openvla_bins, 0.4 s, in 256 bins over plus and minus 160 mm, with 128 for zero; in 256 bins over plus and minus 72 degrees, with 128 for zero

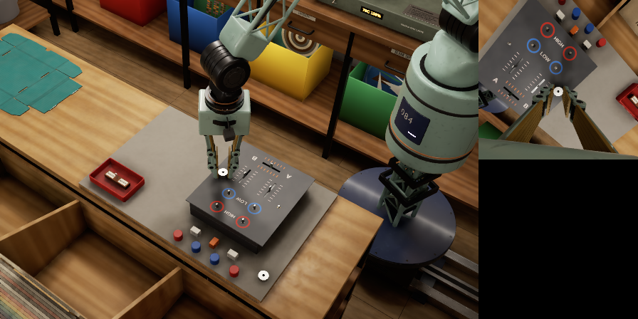R -43 23 1383, -4 66 75, -100 0 -5, 24. Base. Camera 1154, 4 -66 -75

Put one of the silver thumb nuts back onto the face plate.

128 128 128 126 169 175 0 128 128 128
